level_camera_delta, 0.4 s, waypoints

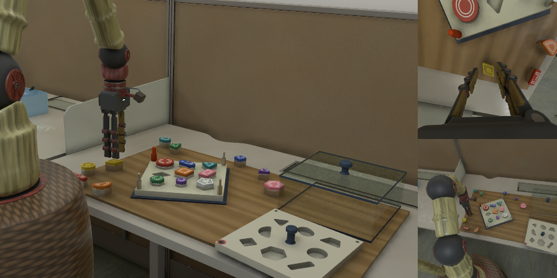R -254 484 1371, 0 100 0, -32 0 -95, 45. Base. Camera 564, 1 31 95, 100 -4 0

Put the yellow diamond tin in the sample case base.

R493508500501498501500 B500500500
